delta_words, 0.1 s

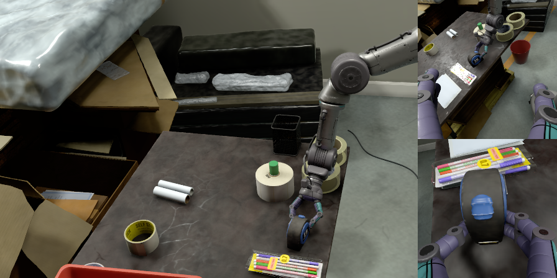R 108 889 879, -41 57 -71, -86 1 51, 26, tips 0 -20 95, 8 17 96, -8 17 97. L 337 630 636, -45 48 75, 88 36 30, 83, tips 0 50 96, 8 -49 97, -8 -49 97. Camera 925, -8 57 82, 99 14 0

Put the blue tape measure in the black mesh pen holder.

R right 0 close 16t500531482i500475487m500475487 L right 0
